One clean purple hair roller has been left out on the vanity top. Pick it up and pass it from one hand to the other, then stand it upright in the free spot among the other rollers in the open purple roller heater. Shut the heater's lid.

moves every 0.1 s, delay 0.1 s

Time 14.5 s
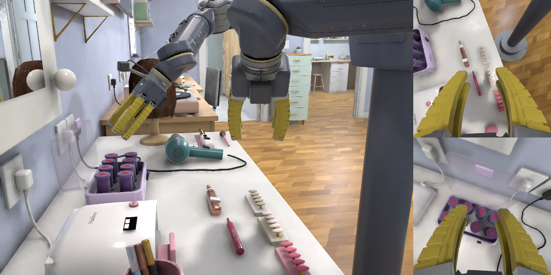C515 R436548463432571481470497595061e503475550 L520538409506585553599500489057e600483357

R473493484496515509500e508494455
R472493486496513509500e510499457
R474495490498508506500
R478499494500503502474
R482500497
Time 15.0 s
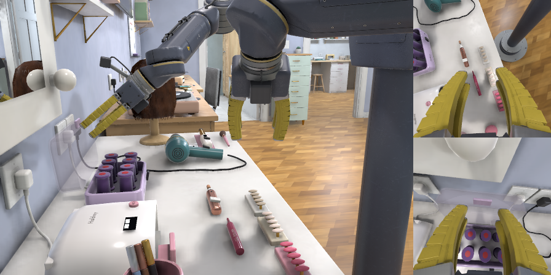C515 R423545456422562491489500599061e508476531 L519538409506585553599500489057e600483357

R487500497
R493500499
hold
R499500501
R499500501500500500494
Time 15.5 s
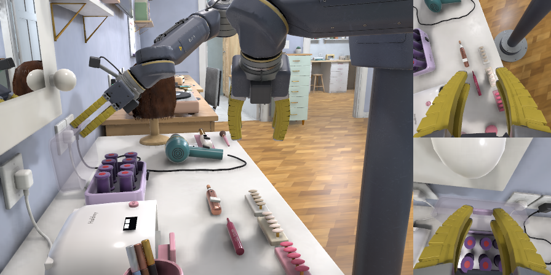C515 R419545455422562491488500599039e509477528 L520538409506585553599500489057e600483357

hold
L500500500
R501500501
R509500502
R521500503500500499500
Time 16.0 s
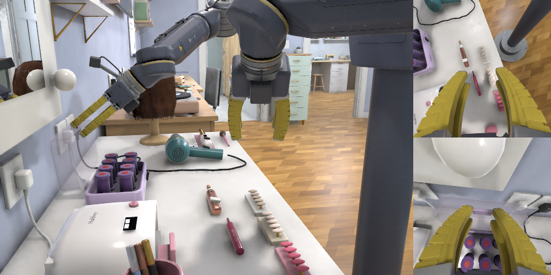C515 R421545455422562491488500599038e508476530 L520538409506585553599500489057e600483357

R531502504500500497500
R537505505500500496500
R539511505501500496500
R539516505501500496500
R538521505501500495500
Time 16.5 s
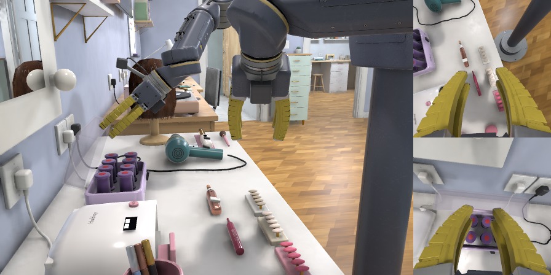C515 R440548458424565491488500599039e506470537 L520538409506585553599500489057e600483357

R536525505501500495500
R532530504500500496500
R528533504500500496500
R524537503501500496500e502523501
R520539503501500496500
